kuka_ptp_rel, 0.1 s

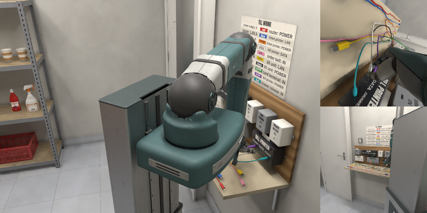R joints -91 74 109 -58 -82, 79 529 965, 58 61 -53, -80 53 -26, 4, tips 14 34 124, 16 60 125, 7 45 63. Torso joints 936. Base. Camera 341 -522 1664, -53 74 -41, 82 57 -3

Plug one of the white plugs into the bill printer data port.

GRIP(0.0)
